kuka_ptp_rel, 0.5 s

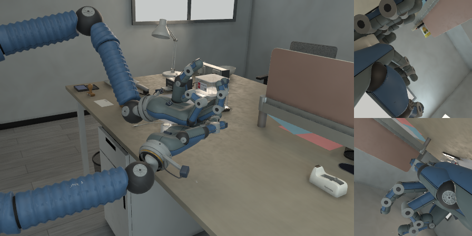R joints 54 -15 140 44 146 38 -113, 832 334 353, 17 48 86, 25 82 -51, 46, tips 92 165 119, 46 229 154, 8 245 162, -31 233 153. L joints 112 44 33 100 -54 68 158, 857 331 403, 48 -21 85, -81 25 53, 64, tips 26 -30 198, 42 -120 200, 11 -120 200, -18 -65 107. Torso joints 179. Camera 968 -557 625, -21 91 -37, 97 23 2

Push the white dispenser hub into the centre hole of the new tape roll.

R: PTP_REL {A1 -0.11, A2 -0.57, A3 0.68, A4 -0.68, A5 0.16, A6 0.48, A7 -0.57}
R: GRIP(44.7)
R: SET_middle({middle_x -0.8, middle_y -0.5, middle_z -0.7})
R: SET_ring({ring_x 0.6, ring_y -2.8, ring_z 2.1})
L: PTP_REL {A1 -0.17, A2 -0.11, A3 0.51, A4 0.47, A5 0.79, A6 0.22, A7 -0.02}
